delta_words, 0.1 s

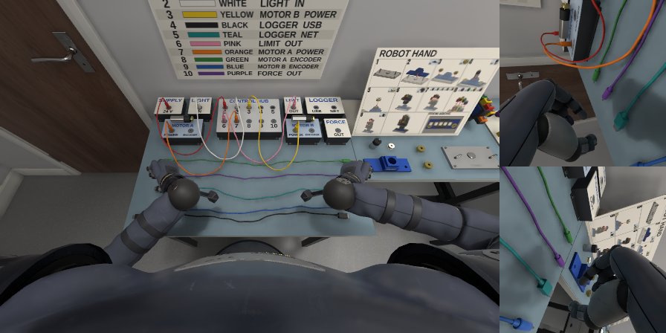R 346 595 243, 70 71 -9, 13 0 99, 14, tips 15 27 124, 15 67 125, 6 44 74, -10 40 66, -22 39 60. L -288 594 247, -70 71 -7, 9 0 -100, 13, tips 15 -27 125, 15 -66 126, 6 -43 75, -10 -40 66, -22 -39 60. Base. Head 0 63. Camera 667, 0 89 45, 100 0 0

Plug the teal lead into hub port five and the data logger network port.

R down 6 tipright 2 open 1t500499500i500500500m500500500r500500500l500500500 L down 6 ccw 1 tipleft 1 close 1t500500500i500500500m500500500r500500499l500500500 B500500500
